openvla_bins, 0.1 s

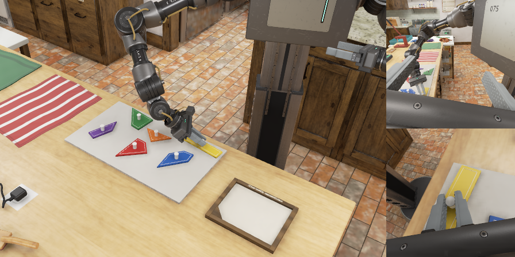R 33 45 1473, 73 55 41, -5 63 -77, 14. L 426 -238 1207, -83 -32 46, 55 -30 78, 110. Camera 1006, 3 -77 -64

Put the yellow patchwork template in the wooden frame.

128 124 125 128 128 128 1 128 128 128 128 128 128 255
